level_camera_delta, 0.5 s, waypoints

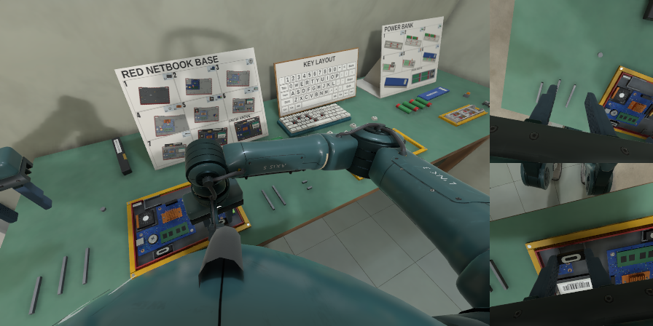R -62 436 205, 0 100 0, -91 0 -42, 39. L -413 330 181, 0 100 0, 85 0 52, 43. Base. Head -5 48. Camera 1302, 0 74 67, 100 0 0

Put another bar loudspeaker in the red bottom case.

R499511501499501500494 L500500500 B500500500
